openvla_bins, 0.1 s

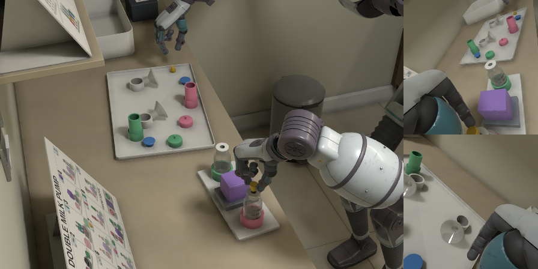R -104 -299 2112, 2 77 64, -91 28 -31, 11, tips 21 35 153, 23 81 155, 9 54 93. L 129 118 1523, 1 77 64, 82 36 -45, 6, tips 22 -39 153, 24 -76 155, 9 -56 79. Base. Camera 1213, -1 -77 -64

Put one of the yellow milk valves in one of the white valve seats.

128 128 128 128 128 128 25 128 128 128 128 128 128 128 128 128 128 129 129 128 128 128 0 128 128 128 128 128 128 128 128 128 128 128 128
